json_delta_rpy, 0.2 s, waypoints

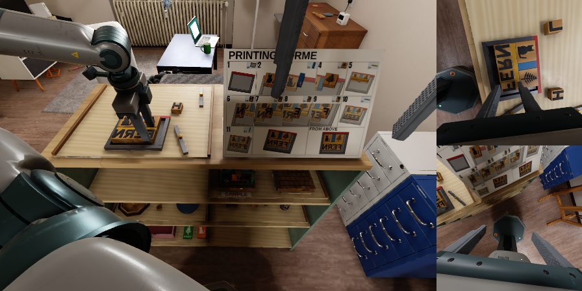R 359 43 333, 0 0 -100, 0 -100 0, 128. L 374 485 50, 11 7 -99, 83 54 13, 48. Base. Camera 120 48 471, 56 38 -73, 56 -83 0

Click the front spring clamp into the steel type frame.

{"right": {"position": {"x": 0.0, "y": -0.1, "z": 0.0}}, "left": {"position": {"x": 4.9, "y": -8.3, "z": 23.7}, "rotation": {"roll": -1.1, "pitch": -0.3, "yaw": 2.0}}, "base": {"forward": -0.1, "left": -0.2, "turn_left": 0.0}}
